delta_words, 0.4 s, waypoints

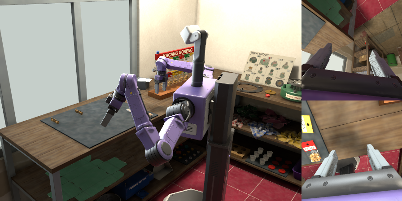R 82 722 2001, -2 100 4, 68 -1 74, 74. L -198 589 1233, -50 87 3, -6 0 -100, 94. Base. Camera 1621, 1 37 93, 100 -1 0

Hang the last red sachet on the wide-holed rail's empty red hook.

R left 92 down 55 near 145 tipnear 18 ccw 1 tipright 19 L right 0 B500500500
